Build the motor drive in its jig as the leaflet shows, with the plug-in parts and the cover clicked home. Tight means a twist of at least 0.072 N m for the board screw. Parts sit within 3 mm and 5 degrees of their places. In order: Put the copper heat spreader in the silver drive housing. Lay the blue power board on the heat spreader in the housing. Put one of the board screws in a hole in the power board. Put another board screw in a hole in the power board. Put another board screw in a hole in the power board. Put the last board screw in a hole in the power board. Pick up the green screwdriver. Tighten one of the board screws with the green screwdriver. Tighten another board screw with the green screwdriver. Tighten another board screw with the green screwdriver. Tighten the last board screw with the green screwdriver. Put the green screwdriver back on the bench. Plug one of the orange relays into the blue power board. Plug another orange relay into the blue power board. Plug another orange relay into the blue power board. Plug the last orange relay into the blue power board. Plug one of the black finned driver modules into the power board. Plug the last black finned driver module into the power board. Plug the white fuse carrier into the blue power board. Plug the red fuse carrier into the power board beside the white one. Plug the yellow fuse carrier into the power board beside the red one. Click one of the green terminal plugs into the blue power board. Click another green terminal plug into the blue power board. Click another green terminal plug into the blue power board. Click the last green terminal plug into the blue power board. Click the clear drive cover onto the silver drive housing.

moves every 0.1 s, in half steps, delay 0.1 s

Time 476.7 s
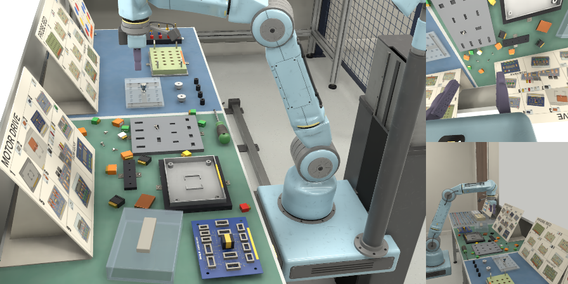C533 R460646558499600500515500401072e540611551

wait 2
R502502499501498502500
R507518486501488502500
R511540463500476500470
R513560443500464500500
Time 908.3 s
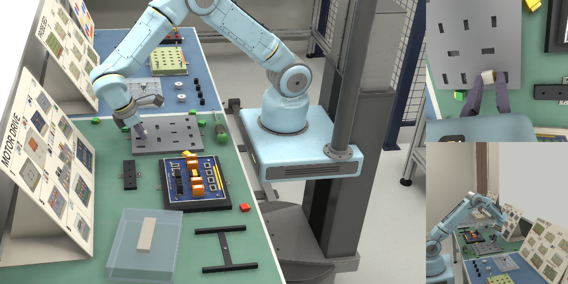C533 R461705570540591512524502403023e495613601

R518508491500514504500
R506516498
R500516500500500500500
R498514501
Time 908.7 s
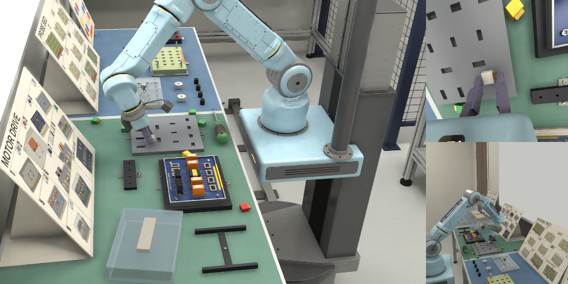C533 R465706568538592508515502401023e498610601

R500510500
R500510500
R500506500
hold
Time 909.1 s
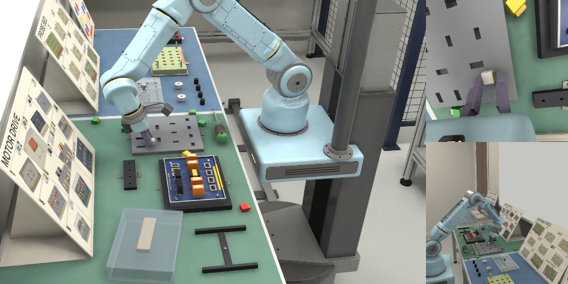C533 R465709568538592508515502401023e497611601

hold
R500500500500500500510
R500500500500500500506
hold
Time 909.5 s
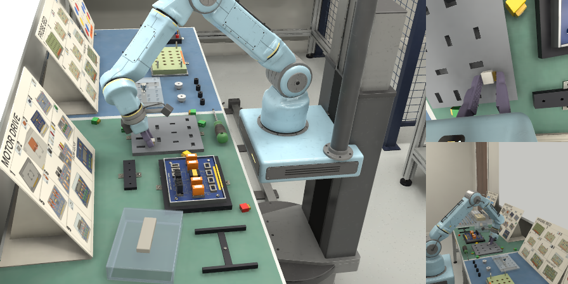C533 R465709568538592508515502401030e497611601

hold
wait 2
R500494500
R500486500
R500476500499504498500
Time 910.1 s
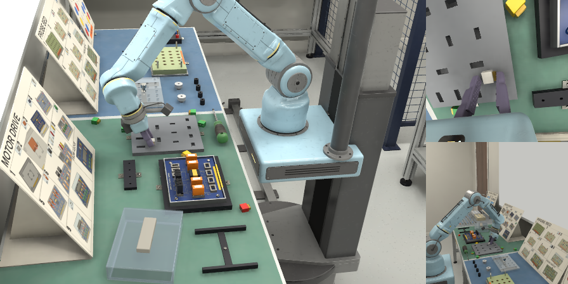C533 R465709568538592508515502401029e497611601

R500468500499508498500
R501474502501522493500e499494518
R500488506501538487496e488504522
R498496512496554480500
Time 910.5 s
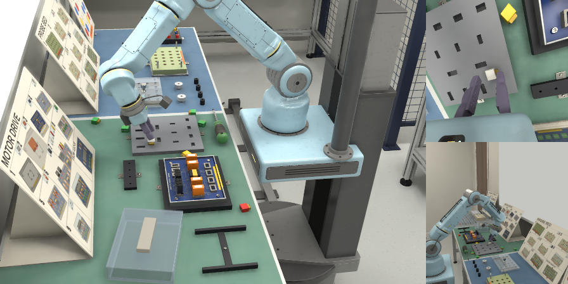C533 R465703568542591503503502400029e498609603

R500496511495564476500
R496498512492568475500
R496498512488570477500
R495496513486572478500
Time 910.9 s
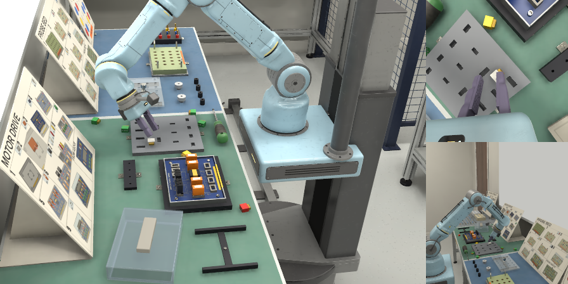C533 R465702570551583480462501407025e495610610

R492496512483570481500
R490498513481570484500
R488496514479570485500
R488496514478566489500
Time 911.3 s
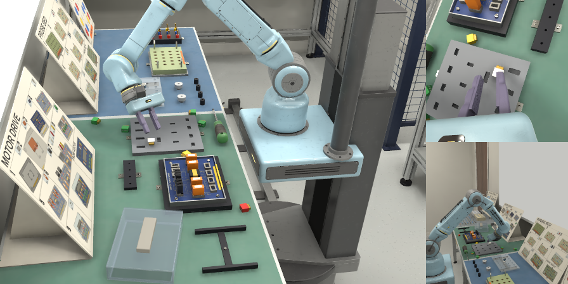C533 R463702573542571444420500440025e495608621

R488498514480560493500
R492500512485544495500
R494504507490528498500
R498510501496514500500
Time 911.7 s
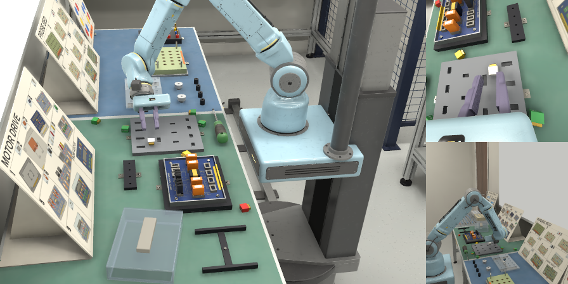C533 R461701575517559421402500479025e498605629

R500512500
R500508500
hold
hold
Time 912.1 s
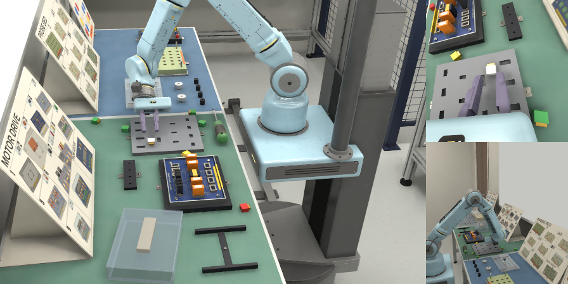C533 R460703576512558419401500485025e497606630

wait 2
R501504497
R502508495
R505516485
R504522479500498500500
R505520481
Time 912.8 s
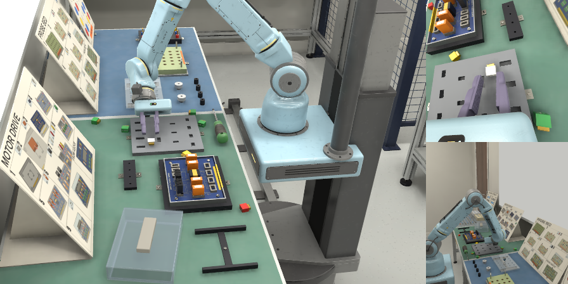C533 R461705574512558419401499485025e496607629

R504514488
R504506494
hold
R500500500
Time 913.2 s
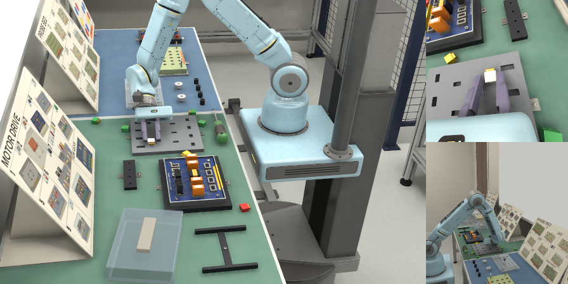C533 R462708571513558419401499484025e494609628

R500500500500500500475
hold
hold
hold
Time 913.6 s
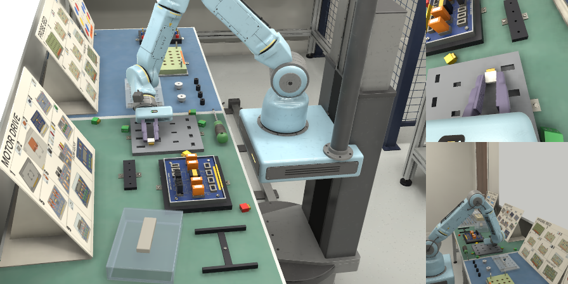C533 R462708571513558419401499484020e494609628

hold
hold
R500494500
R500484500
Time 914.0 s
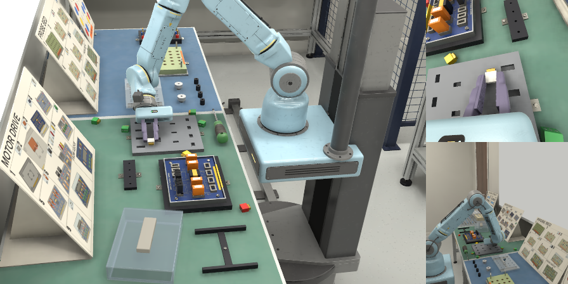C533 R462708571513558419401499484019e494609628

R502474495504500500500
R505470487512500502500
R516478470530500505500
R522490454547500509500
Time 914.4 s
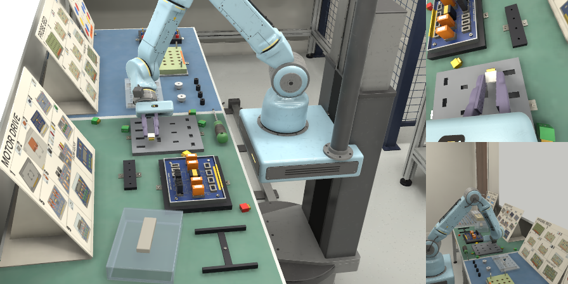C533 R463703569512563423401500484019e498605625

R524496449551500509500
R522496454549500508500e560474421
R523494456549500508500e555482430
R522494459547500509500e548490433
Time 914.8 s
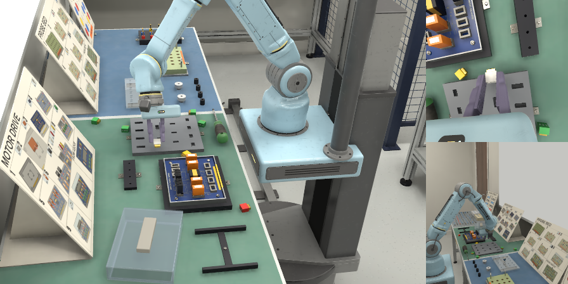C533 R468702558508587452401500484019e512597607

R521494457547502509500e544496430
R523494456547502509500e540504429
R522494454549500508500e535512427
R522492454551500507500e532520420
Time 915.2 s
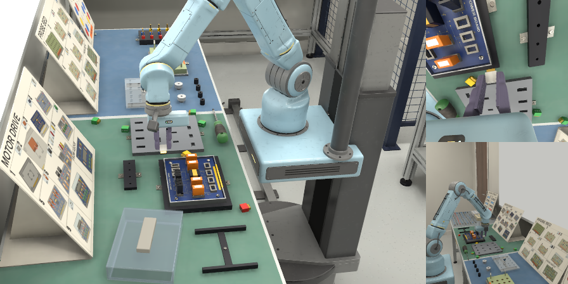C533 R472700550503598480401499484019e521596593

R523490451553502508500e534530410
R527490450558502510500
R526488448560500510500
R527486445560500510500
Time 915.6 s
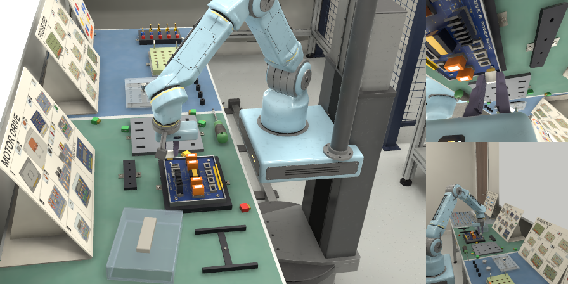C533 R478697538496597525401500484019e529602574

R524490453551502509500e533566408
R519496468535502507500
R511502485520500502500
R502510495
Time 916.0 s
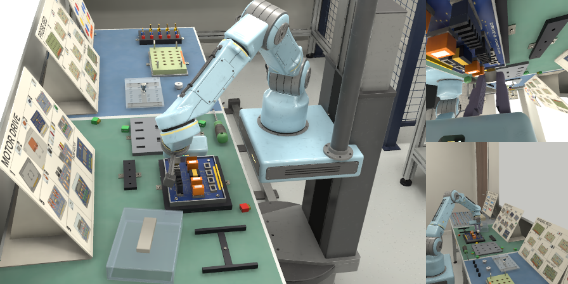C533 R482695529490583555401498485019e535615555

hold
hold
hold
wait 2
R501504502
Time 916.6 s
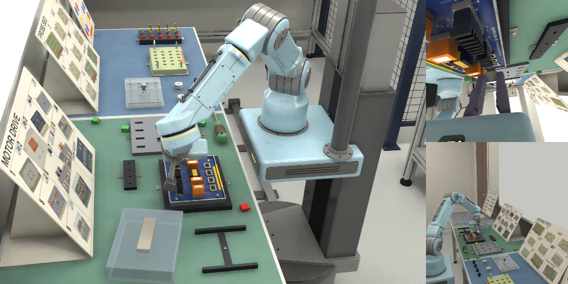C533 R482696529491582556401499485019e535617553

R501510502
R500520500500502500500
R500526500
R500522500
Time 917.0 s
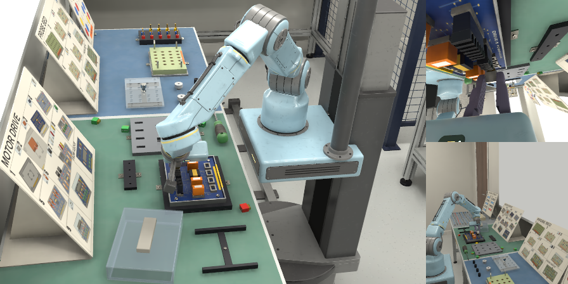C533 R482698529491582556401499485019e535618553

R500516500
R500512500
R500512500
R500514500
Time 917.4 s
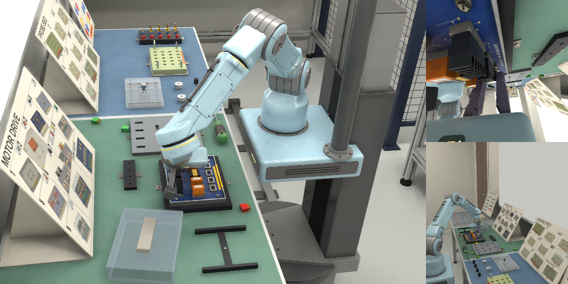C533 R482702529491582556401499486019e534619552

R500520500
R500520500
R500516500
hold
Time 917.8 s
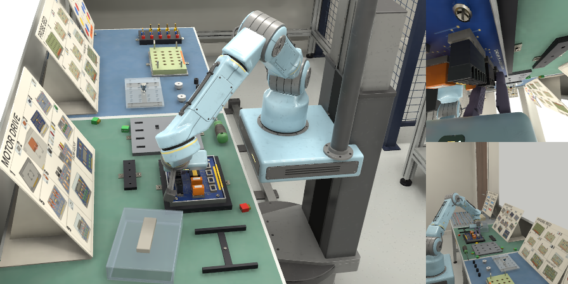C533 R482704529491582557401499486019e534620551

hold
R500510500
R500504500
R500502500
R500498500
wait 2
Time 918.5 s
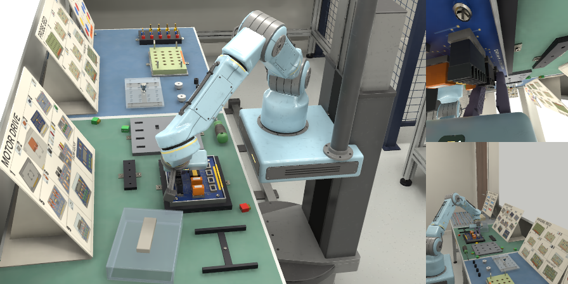C533 R482704529491582557401499485019e534620551

R500498500500500500510
R500498500500500500505
hold
hold
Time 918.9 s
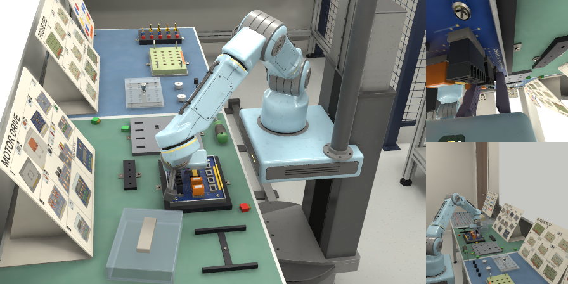C533 R482704529491582556401499485027e534620551

hold
hold
R502494499
R500486500
R499470498499498498500
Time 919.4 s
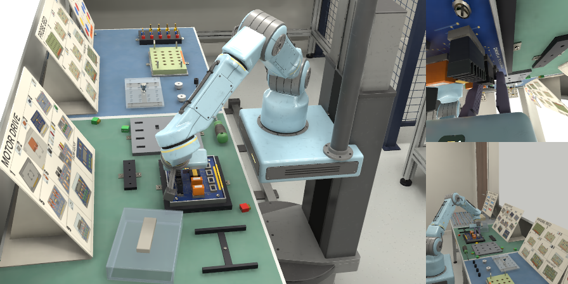C533 R482703529491582556401499485024e534620551

R500458496497494499500
R512464488490482498500
R527476480483468496500
R542488470475452491500
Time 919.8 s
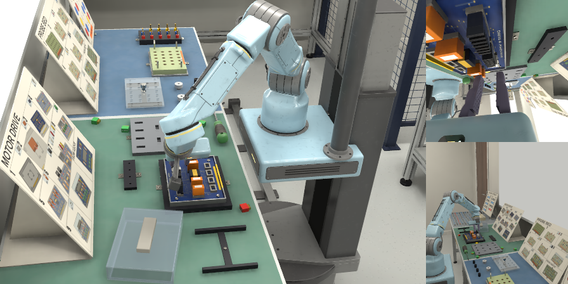C533 R484695527487585551403500476024e536615555

R552498459470438486504
R560502456468432481500
R563502454470430475500
R567500457473430472500
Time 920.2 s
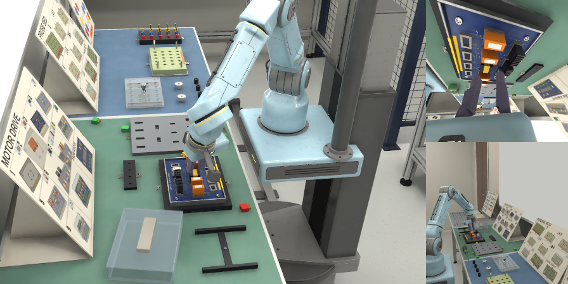C533 R495695518480595523424500435028e541604564

R567502457477430471500
R567502459482432466500
R568500461487432464500
R567500464492432464500
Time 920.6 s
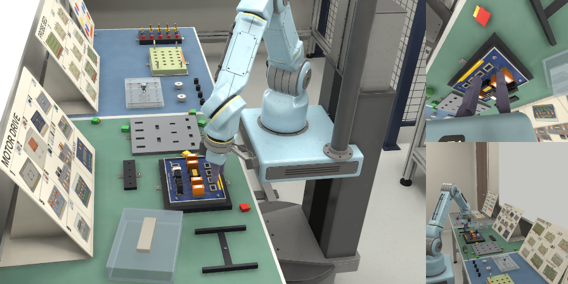C533 R510695509497600501468500405028e538600571

R566500466495434463500
R559504469499442466500
R545510477503454475497
R528524489502472484500
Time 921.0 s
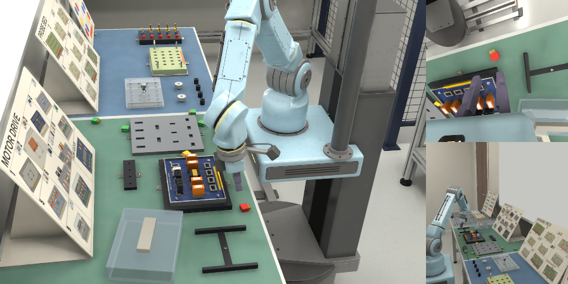C533 R522695502520598502510500401028e529605570

R513536495501486493500
R504532498
R502520499
R500508500
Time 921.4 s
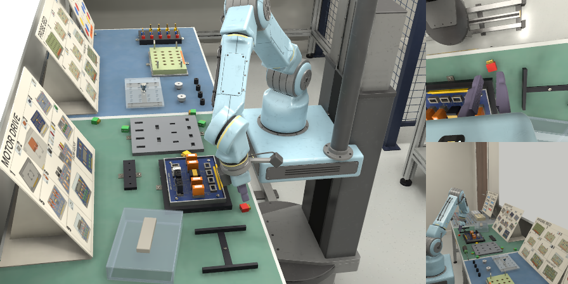C533 R526702500526596507524500403025e526610565

hold
R500500500
hold
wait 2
R500512500499494498500
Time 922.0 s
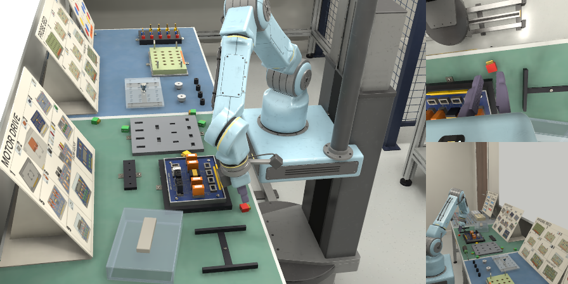C533 R526703500526596507524500403025e526610565

R501524502499490498500
R501532502500492500500
R505532502500496500500
R505530502
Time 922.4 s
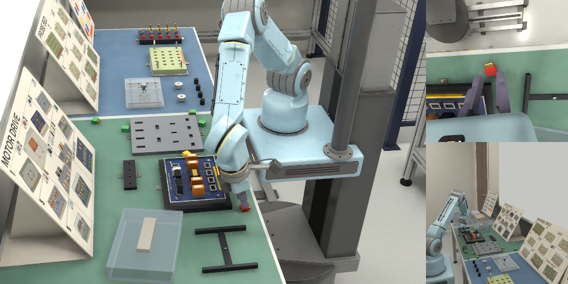C533 R526707501526596508529500404025e524612563

R505524502
R503512503
hold
R498500501
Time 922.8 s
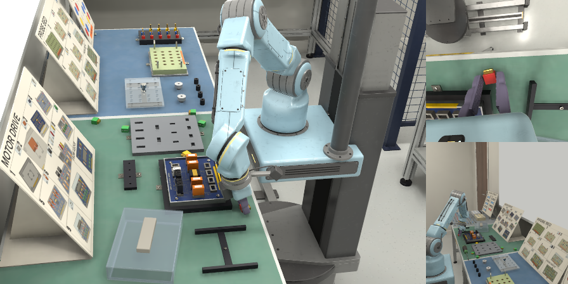C533 R527712501526596508529500404025e524614562

R498500501500500500475
hold
hold
hold
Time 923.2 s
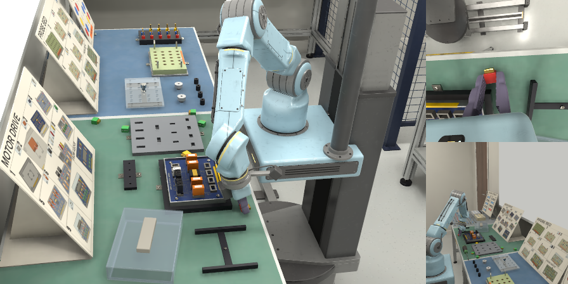C533 R527712501526596508529500404020e524614562

hold
hold
R500494500
R500484500
R500462500e502486514
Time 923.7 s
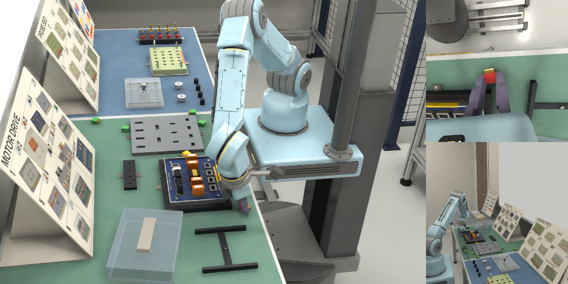C533 R527712501526596508529500404019e524614562

R497446503500498500500
R484440519500494500500
R472444537502492499500
R451462566502486499500
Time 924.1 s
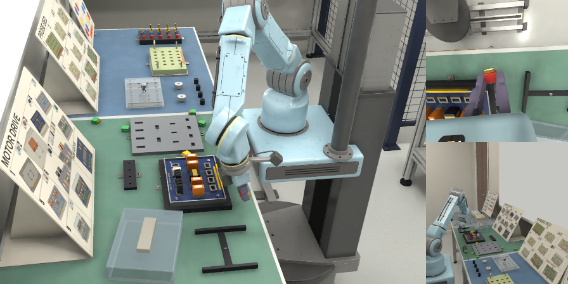C533 R527703502526596508531500405019e525609567

R435482588500480500500
R425496600500476500500
R425500600502476499500
R423500601502476499500
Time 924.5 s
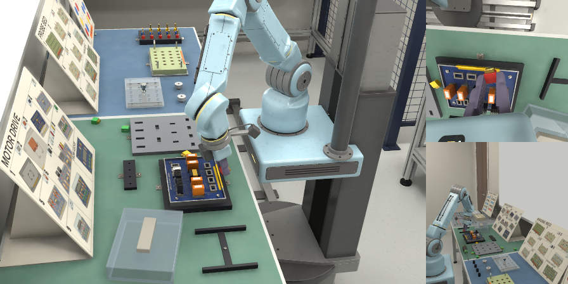C533 R513696521525596512544500410019e521602580

R420500605500476500500
R421500606501476502500
R422500604501476502500
R422500604500476500500
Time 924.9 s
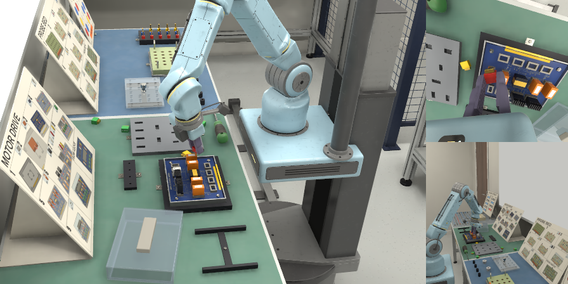C533 R498696541523596516558500418019e517598593

R426502598500476500500
R439512582503480501500
R454526560503486501500
R473542535
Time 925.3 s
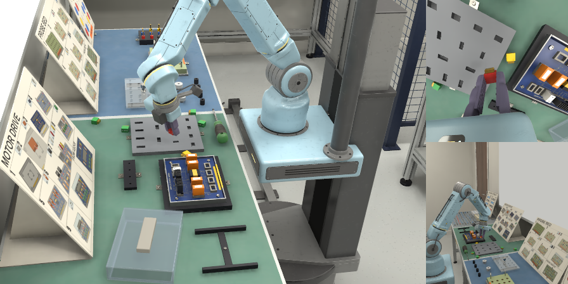C533 R480697565519596520573500431019e513597603

R488548514500498500500
R497538503
R500522500
R502514499
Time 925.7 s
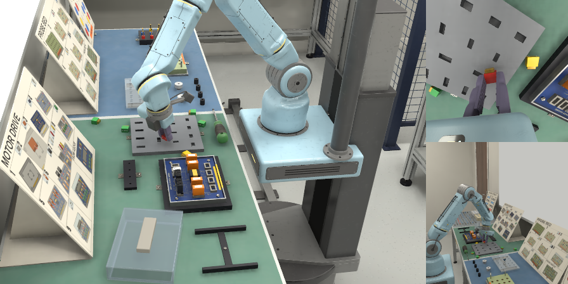C533 R477705570519596522575500434019e507601603

R499512498
R500510500e491506504
R500510500
hold
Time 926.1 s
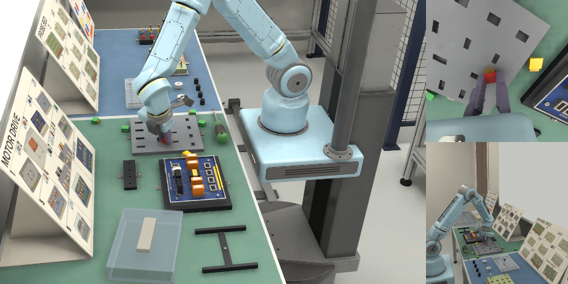C533 R477708570518596522575501434019e506602602

hold
hold
R500502500500500500510
R500502500500500500506
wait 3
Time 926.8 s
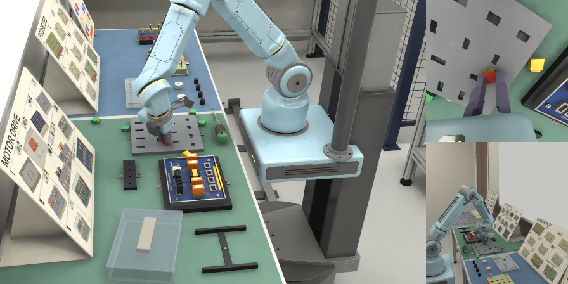C533 R477709570518596522575501433019e505603602

hold
hold
hold
R502496499
R504492498
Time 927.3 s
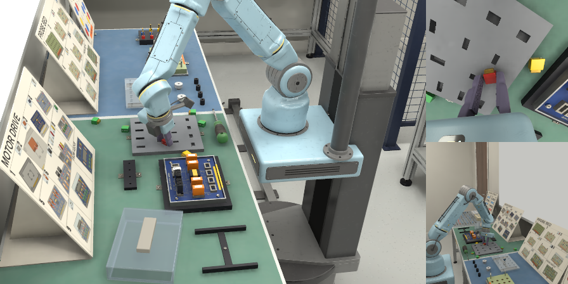C533 R477710570518596522575501433025e505603602

R504492498508500492500
R502496499517500484500
R499500498531500474500e480538446
R500498500542500465500e482554414
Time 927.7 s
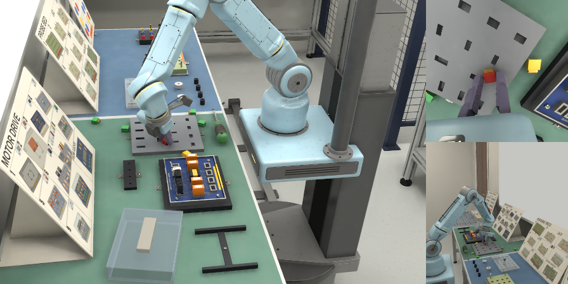C533 R477708570526592530575500433025e504605600

R501498497545498462500e485564402
R502498499544500460500e488572403
R501498497536500468500
R499500498527500476500
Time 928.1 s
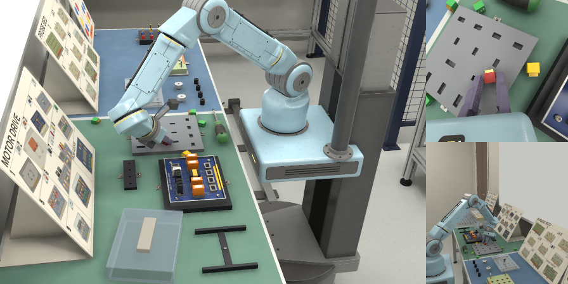C533 R477707569549567556575501433025e500618581

R499502503514500488500
R500508500
R500506500502500499500
hold
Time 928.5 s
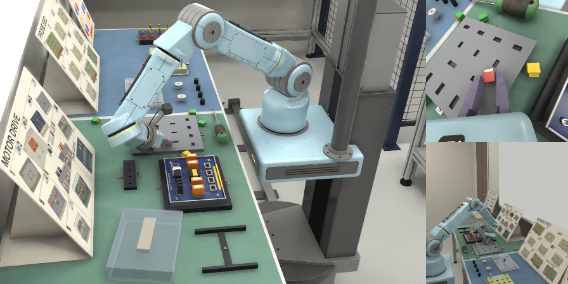C533 R477708569554558561575501434025e498625576

hold
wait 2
R501498502
hold
R499500503
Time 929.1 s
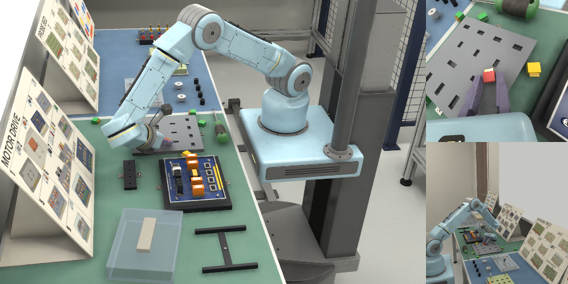C533 R477708569554557562575501434025e498625576

R496502502
hold
hold
R500498500500500500475
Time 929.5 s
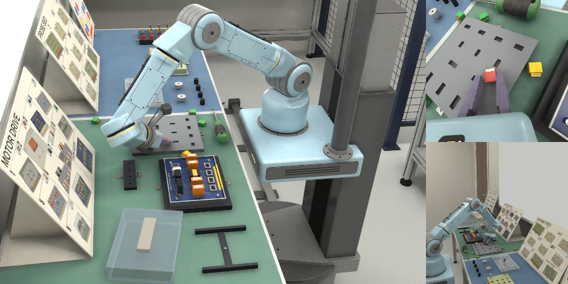C533 R477708570554557561575501434025e497625576

hold
R500500500
hold
hold
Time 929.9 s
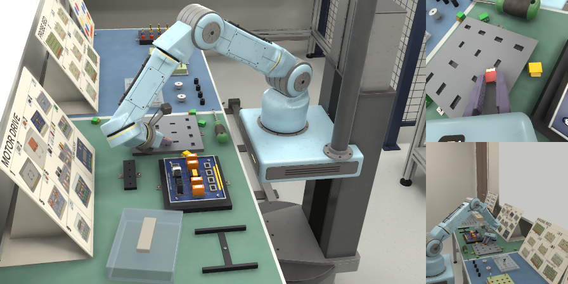C533 R477708570554557561575501433019e498625576

hold
R500492500
R500484500
R501476497496498502500
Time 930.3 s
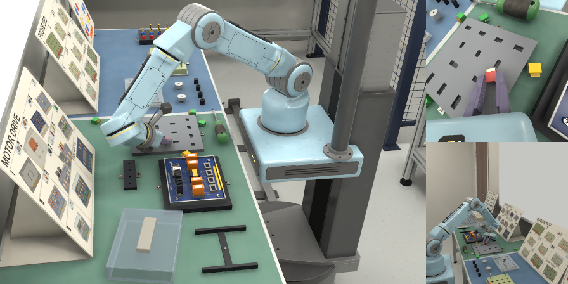C533 R477707570554557561575501433019e498625576

R501472493490494506500
R504478483479486517500
R506490472466476527500
R507496460453468532500e540432549
